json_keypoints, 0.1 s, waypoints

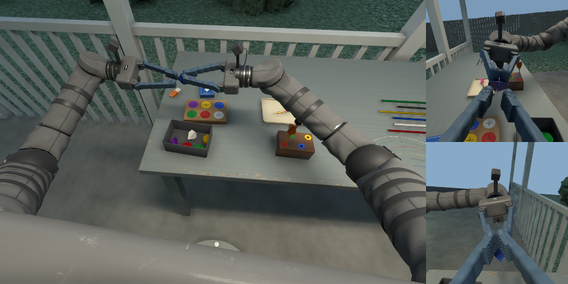R 574 167 240, -2 100 -9, 97 4 24, 0. L 576 216 221, 8 -99 -11, -97 -5 -24, 14. Camera 91 11 615, 56 9 -83, 15 -99 0
{"right": {"points": [577.1, 47.4, 250.8, 564.6, 166.4, 237.2, 584.0, 167.3, 242.0]}, "left": {"points": [567.3, 334.8, 235.2, 559.9, 215.1, 217.3, 592.9, 216.7, 225.7]}}

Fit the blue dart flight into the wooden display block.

{"right": {"points": [576.9, 47.2, 250.7, 564.4, 166.2, 237.1, 583.9, 167.1, 241.9]}, "left": {"points": [568.5, 323.1, 233.5, 560.4, 203.5, 215.6, 593.4, 204.8, 223.9]}}
